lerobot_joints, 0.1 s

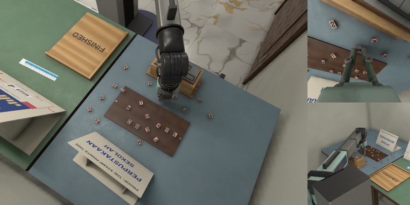R joints 54 84 211 154 0 -84 10, 527 -669 40, 0 0 -100, 90 43 0, 15. Torso joints 644. Camera 603 -979 743, -13 36 -92, 86 50 7
{"j1.pos": 54.5, "j2.pos": 84.0, "j3.pos": 211.3, "j4.pos": 154.2, "j5.pos": -0.1, "j6.pos": -84.0, "j7.pos": 10.2, "grip.pos": 16, "t1.pos": 643.9}

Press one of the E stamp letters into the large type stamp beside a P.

{"j1.pos": 54.4, "j2.pos": 86.9, "j3.pos": 201.2, "j4.pos": 144.7, "j5.pos": -0.1, "j6.pos": -86.9, "j7.pos": -2.7, "grip.pos": 0, "t1.pos": 643.9}
